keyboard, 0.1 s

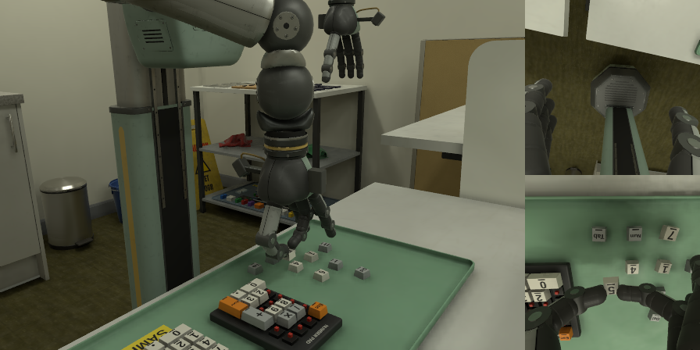R 33 281 583, 2 100 2, 58 -3 82, 9, tips 0 -15 129, 23 88 140, 0 12 130, -23 91 139. L 177 52 1041, 0 100 0, -53 0 -85, 126, tips 0 76 145, 23 -74 147, 0 -74 147, -23 -74 147. Base. Camera 327, 0 27 96, 100 2 0

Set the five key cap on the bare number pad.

R> a5 s20 e1 x9 ring 0 -2 1
